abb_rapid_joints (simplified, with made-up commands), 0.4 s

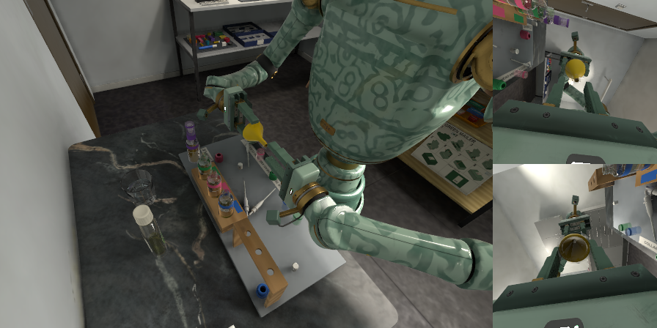R joints 16 28 -25 108 133 -72 33, 387 -37 211, -1 100 0, 1 0 -100, 54. L joints 32 50 -54 109 158 -48 4, 386 59 210, 2 -100 0, 0 0 100, 36. Torso joints 322. Base. Camera 645 369 607, -35 -57 -74, -88 47 6
T_ROB_R: MoveAbsJ [15.9,28.0,-24.7,107.8,132.8,-71.6,33.1], v10, fine, tool0;
T_ROB_R: g_MoveTo 53.5;
T_ROB_L: MoveAbsJ [32.5,49.7,-53.6,109.1,157.6,-47.8,4.1], v10, fine, tool0;
T_ROB_L: g_MoveTo 36.3;
Set_torso [321.7];
Set_base [0.0,0.0,0.0];

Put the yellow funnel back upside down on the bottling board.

T_ROB_R: g_MoveTo 50.8;
T_ROB_L: MoveAbsJ [33.9,45.3,-53.8,110.3,146.3,-44.5,12.8], v80, fine, tool0;
